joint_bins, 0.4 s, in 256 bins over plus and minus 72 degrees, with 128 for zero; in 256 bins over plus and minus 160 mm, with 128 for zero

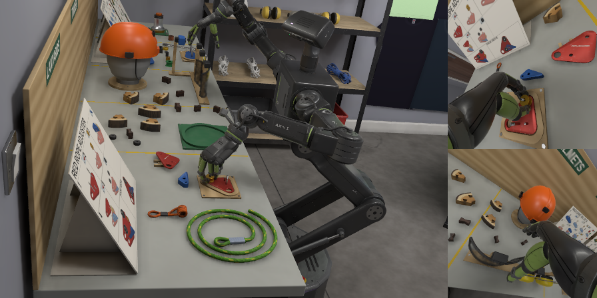R joints 122 68 -74 114 -89 103 -129, 394 -304 1081, 0 1 -100, 100 -9 0, 96, tips 15 -12 123, 21 106 124, 4 106 125, -13 107 122, -28 104 102. L joints 59 97 -52 121 67 -73 59, 396 467 876, 0 -2 -100, -86 -50 1, 17, tips 15 -28 125, 24 -60 126, 7 -60 125, -10 -43 56, -22 -42 51. Torso joints 265. Base. Camera 570 1849 1659, -13 -89 -44, -99 9 12

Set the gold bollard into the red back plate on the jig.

128 128 128 128 128 128 128 255 128 128 128 128 128 128 128 128 128 128 128 128 128 128 128 128 128 128 128 128 128 128 62 126 142 131 129 117 131 128 122 129 128 128 128 128 128 128 128 128 128 128
